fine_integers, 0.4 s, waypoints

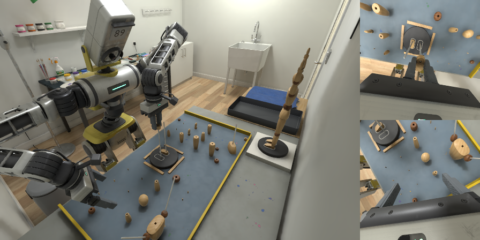R 383 -311 142, 17 47 -87, 94 -34 0, 110. L 350 -21 219, -1 0 -100, -1 -100 0, 20. Base. Camera 785 -452 643, -49 67 -55, 81 58 -2
38299,-31121,14221,-22762,-15945,-6081,11000,34995,-2120,21876,31403,-170,-194,1975,0,0,0

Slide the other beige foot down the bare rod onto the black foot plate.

38284,-31138,14244,-22762,-15945,-6081,11000,34949,-2132,20455,31412,-172,242,1875,-14,2,0
